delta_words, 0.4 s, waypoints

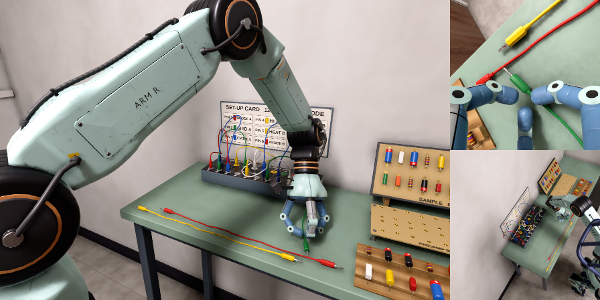R 185 408 505, -5 88 -47, 8 47 88, 17, tips 0 -17 133, 14 8 133, -14 8 133. Base. Camera 428, -1 34 94, 100 3 0

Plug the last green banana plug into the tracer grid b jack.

R left 2 down 18 near 6 ccw 2 open 1t500500500i500500500m500500500
